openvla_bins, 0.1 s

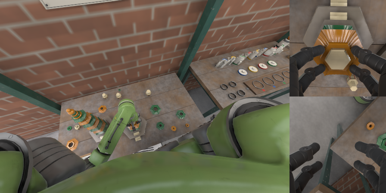R 477 184 625, 0 49 87, -89 -40 22, 57, tips 18 -37 146, 18 36 147, -18 36 146, -18 -36 147. L -86 179 689, 1 48 88, -95 27 -14, 42, tips 19 29 146, 18 -29 146, -18 -30 147, -18 29 146. Base. Camera 829, 0 -49 -87

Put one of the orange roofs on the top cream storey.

128 128 128 128 128 128 116 128 128 128 128 128 128 128 128 128 128 128 128 127 122 127 128 128 128 100 128 131 128 128 126 128 128 125 128 128 130 128 128 128 128
